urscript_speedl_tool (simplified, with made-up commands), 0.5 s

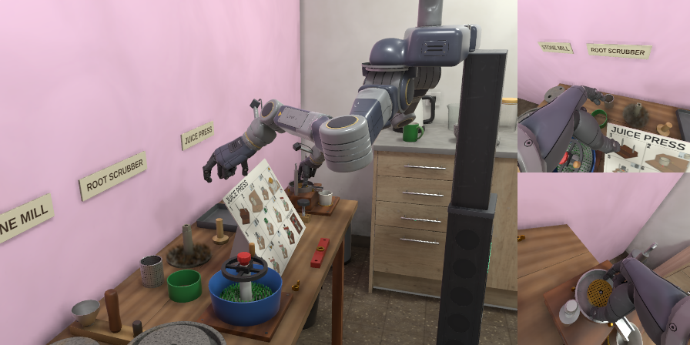R 153 634 1820, -26 96 -5, -17 0 99, 41, tips 15 8 124, 15 84 125, 6 45 63, -10 42 56, -22 41 52. L -102 387 1216, -13 87 48, 96 0 27, 86, tips 15 4 124, 24 -97 126, 6 -97 126, -10 -40 66, -21 -39 59. Base. Camera 725, -1 30 95, 100 4 0

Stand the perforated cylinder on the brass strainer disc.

right: speedl(in_tool([0.005, 0.000, -0.039, 0.00, 0.00, 0.00]), a=5)
right: rq_move(143)
right: set_thumb([0.000, 0.003, 0.000])
right: set_index([0.000, 0.000, 0.000])
right: set_middle([0.000, -0.001, 0.018])
right: set_ring([0.000, -0.003, 0.015])
right: set_little([0.002, -0.002, 0.007])
left: speedl(in_tool([0.000, 0.000, 0.000, 0.00, 0.00, 0.00]), a=5)
left: rq_move(27)
left: set_thumb([0.000, 0.000, 0.000])
left: set_index([0.000, 0.000, 0.000])
left: set_middle([0.000, 0.000, 0.000])
left: set_ring([0.000, 0.000, 0.000])
left: set_little([0.000, 0.000, 0.000])
set_base([0.000, 0.000, 0.000])
